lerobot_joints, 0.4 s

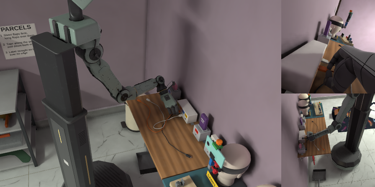R joints 8 21 67 -53 -95 120, 573 -266 15, 14 -36 -92, -57 -79 22, 0, tips 21 46 127, 25 65 130, 8 53 79, -13 51 70. Torso joints 672. Base. Camera -645 -1002 1244, 60 53 -60, 67 -74 2
{"j1.pos": 8.4, "j2.pos": 20.9, "j3.pos": 67.3, "j4.pos": -52.6, "j5.pos": -95.4, "j6.pos": 120.0, "grip.pos": 0, "thumb_x.pos": 21.1, "thumb_y.pos": 45.9, "thumb_z.pos": 127.1, "index_x.pos": 24.9, "index_y.pos": 65.0, "index_z.pos": 130.1, "middle_x.pos": 8.4, "middle_y.pos": 53.2, "middle_z.pos": 79.4, "ring_x.pos": -13.4, "ring_y.pos": 50.5, "ring_z.pos": 70.0, "t1.pos": 672.3, "forward.pos": 0.0, "left.pos": 0.0, "turn_left.pos": 0.0}

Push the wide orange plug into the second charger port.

{"j1.pos": 8.4, "j2.pos": 21.0, "j3.pos": 67.2, "j4.pos": -52.6, "j5.pos": -95.4, "j6.pos": 120.0, "grip.pos": 11, "thumb_x.pos": 22.3, "thumb_y.pos": 33.7, "thumb_z.pos": 129.3, "index_x.pos": 22.9, "index_y.pos": 77.7, "index_z.pos": 130.6, "middle_x.pos": 8.1, "middle_y.pos": 53.1, "middle_z.pos": 88.2, "ring_x.pos": -13.4, "ring_y.pos": 48.2, "ring_z.pos": 79.4, "t1.pos": 672.3, "forward.pos": 0.1, "left.pos": 0.0, "turn_left.pos": 0.0}
